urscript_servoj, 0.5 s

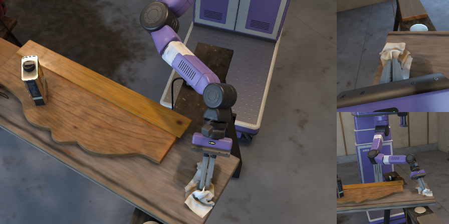R joints 34 62 -86 89 -157 62 57, 1032 115 816, 74 7 -67, 10 -99 0, 3. Torso joints 352. Camera 1563 177 1959, -54 -17 -83, -30 95 0
servoj([0.5961, 1.0769, -1.5091, 1.5606, -2.7416, 1.0870, 0.9886])
rq_move(248)
set_torso([0.352])

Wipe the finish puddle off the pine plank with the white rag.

servoj([0.7009, 0.9882, -1.5832, 1.8541, -2.8534, 1.2763, 1.0681])
rq_move(243)
